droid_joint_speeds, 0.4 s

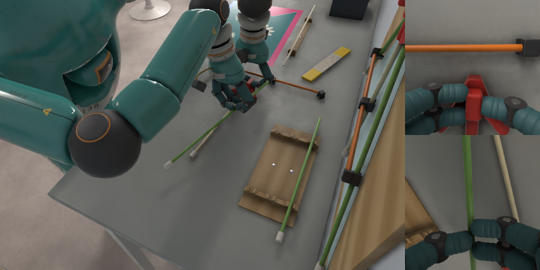R joints 116 27 -66 97 72 -98 -66, 489 86 62, 24 3 -97, -90 38 -21, 0, tips 0 -9 129, 12 7 131, -12 7 130. L joints 91 76 -54 119 -93 93 58, 463 229 13, -1 1 -100, 99 -12 -1, 8, tips 0 14 129, 12 -11 130, -12 -11 130. Torso joints 306. Base. Camera 675 -354 535, -36 54 -76, 88 47 -9

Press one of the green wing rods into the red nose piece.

[0.03, -0.11, -0.04, 0.40, 0.27, -0.02, 1.14, 1.00, 0.000, 0.003, -0.003, 0.000, -0.005, -0.003, 0.000, -0.005, -0.003, 0.00, 0.00, 0.00, 0.00, 0.00, 0.00, 0.00, 1.00, 0.000, 0.000, 0.000, 0.000, 0.000, 0.000, 0.000, 0.000, 0.000, 0.000, 0.000, 0.000, 0.000]
